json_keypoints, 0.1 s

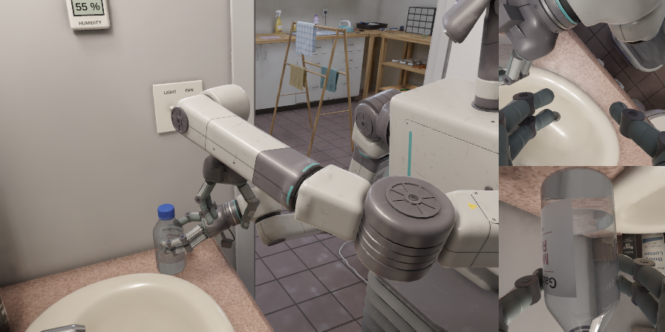R 573 -366 97, 88 -31 -35, 34 94 0, 63, tips 0 -40 145, 12 39 146, -12 39 146. L 481 -217 208, -1 0 -100, -71 71 0, 56, tips 0 37 146, 12 -36 147, -12 -36 147. Camera 733 448 649, -37 -83 -41, -91 41 0
{"right": {"points": [466.9, -328.6, 139.0, 558.9, -405.2, 97.0, 586.8, -327.3, 97.4], "thumb": [0.0, -40.4, 145.3], "index": [11.5, 39.3, 146.4], "middle": [-11.5, 39.4, 146.2]}, "left": {"points": [482.0, -216.5, 327.7, 454.6, -190.3, 207.7, 508.0, -243.7, 207.6], "thumb": [0.0, 36.8, 145.8], "index": [11.5, -35.8, 146.7], "middle": [-11.5, -35.8, 146.7]}}

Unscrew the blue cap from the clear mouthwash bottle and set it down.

{"right": {"points": [439.7, -317.3, 144.5, 537.5, -382.8, 103.4, 557.5, -318.1, 103.6], "thumb": [0.0, -8.8, 136.5], "index": [11.5, 12.6, 141.2], "middle": [-11.5, 12.8, 141.1]}, "left": {"points": [481.3, -216.5, 327.9, 453.8, -190.2, 207.9, 507.7, -244.0, 207.9], "thumb": [0.0, 37.1, 145.9], "index": [11.5, -36.2, 146.1], "middle": [-11.5, -36.2, 146.1]}}
